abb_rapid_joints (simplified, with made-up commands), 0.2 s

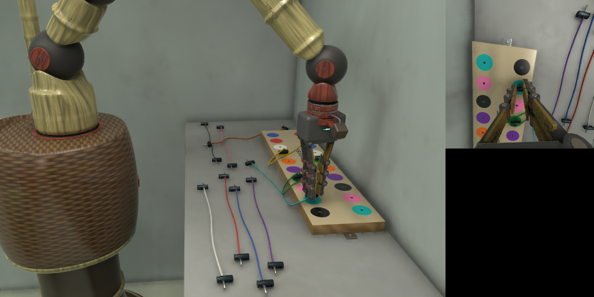R joints 39 39 13 86 0 43 -122, 544 -411 64, 1 0 -100, -99 12 -1, 14. Torso joints 205. Base. Camera 56 -1056 475, 35 86 -37, 93 -37 0
MoveAbsJ [38.9,38.6,12.7,85.7,0.5,42.6,-122.1], v10, fine, tool0;
g_MoveTo 13.7;
Set_torso [204.5];
Set_base [0.0,0.0,0.0];

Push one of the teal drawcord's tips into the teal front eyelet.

MoveAbsJ [38.8,39.3,13.4,85.9,0.4,41.1,-122.0], v60, fine, tool0;
g_MoveTo 13.6;
